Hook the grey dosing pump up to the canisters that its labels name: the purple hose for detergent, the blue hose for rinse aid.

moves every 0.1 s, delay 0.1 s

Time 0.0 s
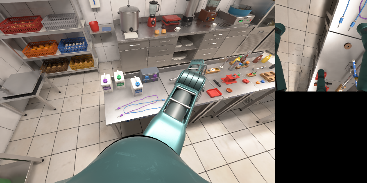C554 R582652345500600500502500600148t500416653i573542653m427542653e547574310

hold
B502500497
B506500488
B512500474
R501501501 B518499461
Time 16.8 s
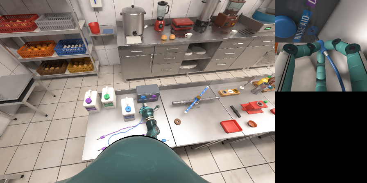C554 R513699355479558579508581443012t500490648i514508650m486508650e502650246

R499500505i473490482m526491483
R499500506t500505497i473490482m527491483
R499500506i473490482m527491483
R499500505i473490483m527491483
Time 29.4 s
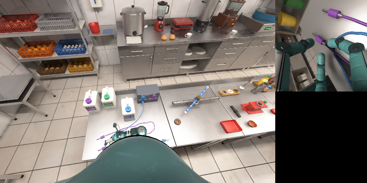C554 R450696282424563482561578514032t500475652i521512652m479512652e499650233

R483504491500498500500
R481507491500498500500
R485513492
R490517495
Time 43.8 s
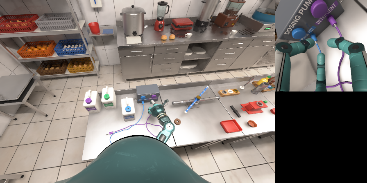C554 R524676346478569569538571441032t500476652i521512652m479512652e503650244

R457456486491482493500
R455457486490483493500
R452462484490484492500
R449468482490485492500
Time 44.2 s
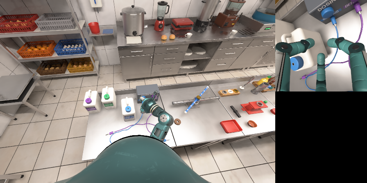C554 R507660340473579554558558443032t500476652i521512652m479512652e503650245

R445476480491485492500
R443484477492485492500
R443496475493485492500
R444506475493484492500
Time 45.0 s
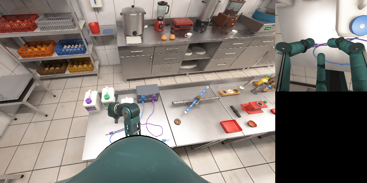C554 R460663317482597519592523467032t500476652i521512652m479512652e498650248

R464546478490490490500
R468548479491491490500
R472545481492493491500
R477539484494494493500
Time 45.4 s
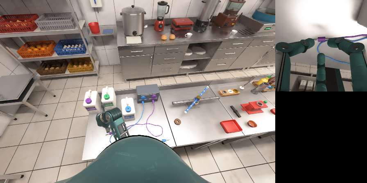C554 R447681308495600505597506477032t500476652i521512652m479512652e496650247

R484527489496495497500
R491516493498496499500
R496507497
hold
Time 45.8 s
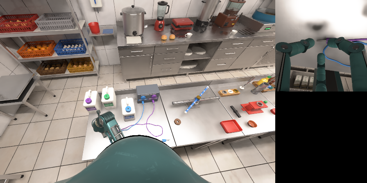C554 R441691304500600500599499483032t500476652i521512652m479512652e494650248

hold
R501504499
R501510498500501500500
R502516498500502500500
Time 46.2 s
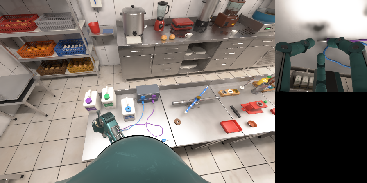C554 R441693303500600500599500483032t500476652i521512652m479512652e495650247

R503520498501502500500
R502522498501502500500
R501520499
R500515499
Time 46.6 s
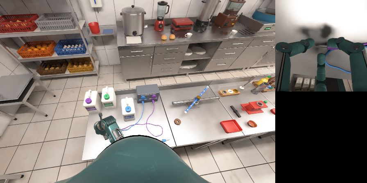C554 R442701303500600500598500480032t500476652i521512652m479512652e496650245

R500509500500500501500t500502500i498499500m502499500
R500505499t500505500i496498500m504498500
hold
R500501499t500505500i496498500m504498500
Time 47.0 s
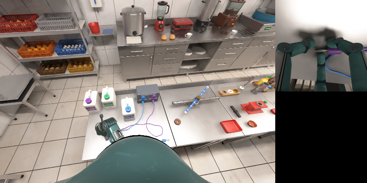C554 R442705302500600500598501480027t500479652i519511652m481511652e497650244

R500501499t500504500i496498500m504498500
Rt500504500i496498500m504498500
Rt500504500i496498500m504498500
R498498499t500504500i495497500m499500500
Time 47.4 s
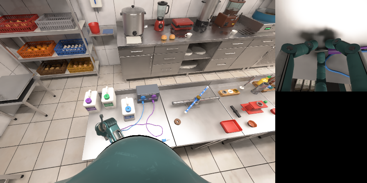C554 R442705302499600500598501480019t500484652i516509653m484509653e497650244

R497496499t500504500
R497496499t500504500i494497499
Rt500502499i496498497m506497498
R500500500t500504497i492495495m511493495
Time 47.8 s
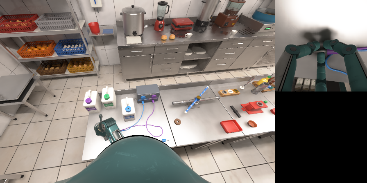C554 R441704301500600500598501480012t500489652i511506652m483510653e497650244

Rt500507495i489493492m516491492
Rt500507496i489494494m514492493
Rt500504498i494496496m506496497
Ri493496496m507496497
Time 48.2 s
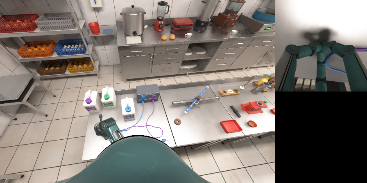C554 R441704302499600500598501480000t500493649i507504650m491505649e497650244

Rt500504498m507496496
R498499500i492496495
R494499499500501500500m508495496
R487499498500503500500t500505498i492495495
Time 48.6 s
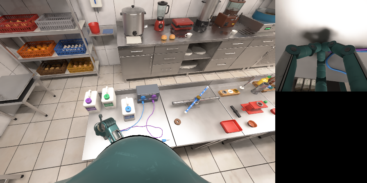C554 R441703302499600500598501480000t500493649i507504650m491505650e497650244

R480499497500504500500m508495495
R475499497500506500500
R472500497500507500500
R473502497500507500500t500503498i495497497m504498498
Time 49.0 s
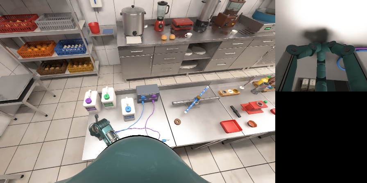C554 R432703301500600500596500473000t500493650i506504649m493504649e494650246

R480503498500505500500t500497503i503501503m497502504
Rt500497501i502501501m497502502
Rt500497502i503502502m496502502
Rt500500501i501500500m500500501
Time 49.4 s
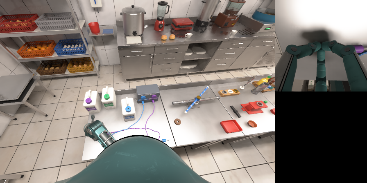C554 R425704300500600500595500467004t500490652i508505651m490506651e490649249

R501498500t500501500i499500500m501499500
R503492501t500495500i504503501m497502500
R508486502t500485500i513507501m488507500
R517483503500499500500t500481501i517510501m484509501
